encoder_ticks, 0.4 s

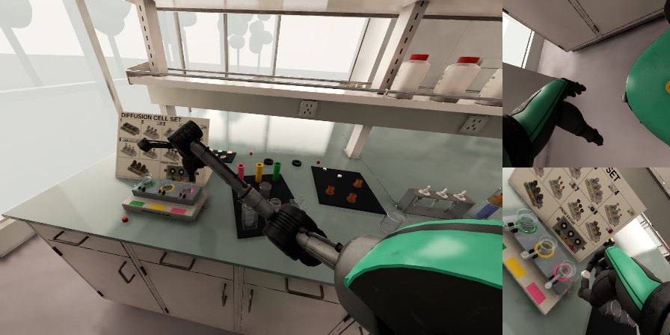R joints 55 12 -29 87 6 -99 43, 624 -144 985, 0 -1 -100, 94 -34 0, 6, tips 18 32 106, 18 61 108, 6 45 63, -10 43 56, -22 41 51. L joints -25 9 0 59 3 0 -4, 131 312 418, -13 16 -98, -99 7 14, 96, tips 15 12 123, 21 -106 124, 4 -106 125, -13 -107 122, -28 -104 102. Torso joints 269. Base. Head -32 28. Camera 122 -48 1343, 70 -47 -54, -53 -85 5
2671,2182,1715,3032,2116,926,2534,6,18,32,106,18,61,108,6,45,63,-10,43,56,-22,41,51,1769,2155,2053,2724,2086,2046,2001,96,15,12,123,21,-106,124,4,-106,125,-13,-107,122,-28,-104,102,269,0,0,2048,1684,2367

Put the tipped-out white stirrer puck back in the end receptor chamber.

2738,2170,1640,2941,2150,960,2603,0,18,36,104,19,55,105,6,45,63,-10,44,56,-21,41,51,1768,2156,2052,2724,2087,2046,2002,96,15,12,123,21,-106,124,4,-106,125,-13,-107,122,-28,-104,102,269,0,0,2048,1684,2367
